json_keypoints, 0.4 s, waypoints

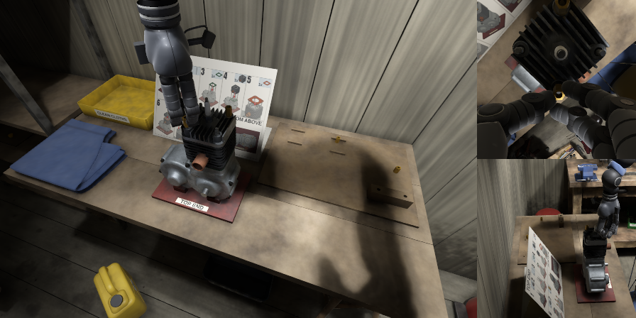R 499 218 304, -1 1 -100, -81 -59 0, 0, tips 0 -12 175, 15 15 177, -15 2 175. Base. Camera 133 16 606, 66 14 -74, 21 -98 0
{"arm": {"points": [500.2, 217.2, 424.1, 507.5, 224.3, 304.1, 491.4, 212.5, 304.1], "thumb": [0.0, -11.6, 175.4], "index": [15.2, 15.0, 177.5], "middle": [-15.2, 2.4, 174.7]}, "base": [0.0, 0.0, 0.000]}

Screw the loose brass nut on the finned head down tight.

{"arm": {"points": [505.1, 217.3, 424.3, 514.6, 216.0, 304.3, 495.1, 220.3, 304.4], "thumb": [0.0, 0.8, 169.5], "index": [15.2, 3.6, 173.5], "middle": [-15.2, -1.4, 172.6]}}
